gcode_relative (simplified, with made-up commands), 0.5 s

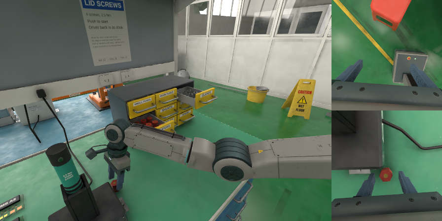R 835 -361 41, 15 18 -97, 75 -66 0, 54. L 450 378 235, 0 0 -100, 0 -100 0, 110. Camera 601 12 531, 9 -89 -45, -100 -9 -2

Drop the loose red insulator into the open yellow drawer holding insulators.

T1 G91 G1 X0.3 Y-0.5 Z-0.9 A0.1 B-0.4 C0.1 S13.9
